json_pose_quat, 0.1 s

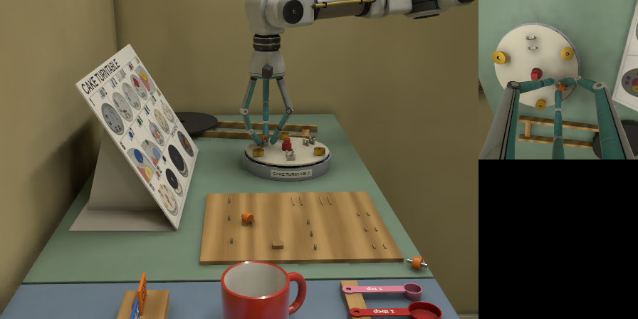R 482 -631 58, 0 0 -100, 59 -81 0, 21, tips 0 -17 200, 14 8 200, -14 8 199. Base. Camera 1000 473 459, -35 -87 -35, -92 38 -1
{"arm": {"position": [0.482, -0.631, 0.058], "rotation": [0.000, -0.951, -0.310, -0.002], "gripper": 0.021, "thumb": [0.000, -0.017, 0.200], "index": [0.014, 0.008, 0.200], "middle": [-0.014, 0.008, 0.199]}, "base": [0.000, 0.000, 0.000]}

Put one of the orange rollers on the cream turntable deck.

{"arm": {"position": [0.482, -0.631, 0.057], "gripper": 0.017, "thumb": [0.000, -0.020, 0.200], "index": [0.011, 0.009, 0.198], "middle": [-0.012, 0.009, 0.198]}}
